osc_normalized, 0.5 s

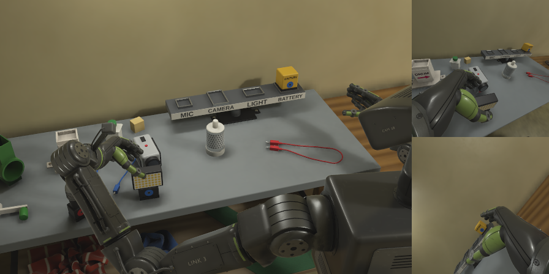R 539 -75 161, 41 90 17, 90 -43 11, 96, tips 15 -12 123, 21 106 124, 4 106 125, -13 107 122, -28 104 102. L 372 518 117, 9 -70 -70, -99 -13 0, 74, tips 15 -2 124, 21 -91 126, 4 -91 125, -12 -92 122, -28 -93 108. Base. Camera -579 431 926, 79 -7 -61, -9 -100 0

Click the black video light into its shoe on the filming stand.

[0.000, 0.000, 0.000, 0.000, 0.000, 0.000, -1.00, 0.000, 0.000, 0.000, 0.000, 0.000, 0.000, 0.000, 0.000, 0.000, 0.000, 0.000, 0.000, 0.000, 0.000, 0.000, 0.007, -0.067, -0.269, 0.000, 0.000, 0.000, -0.15, 0.001, -0.034, 0.000, 0.000, 0.032, 0.000, 0.000, 0.040, 0.000, 0.000, 0.040, 0.000, 0.000, 0.043, -0.001, 0.000, 0.000, 0.000]
